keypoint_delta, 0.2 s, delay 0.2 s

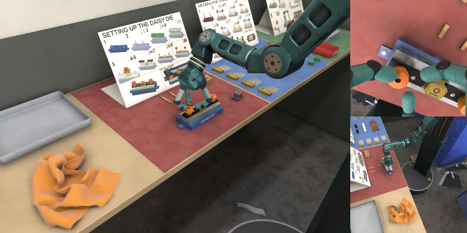R 72 590 861, -1 100 -1, 76 1 65, 35, tips 0 -26 136, 23 13 136, -22 13 136. Base. Camera 656, 2 59 80, 100 -3 0

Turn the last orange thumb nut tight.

R518506514501501495504500507t500493506i500500500m500500500 B500500500
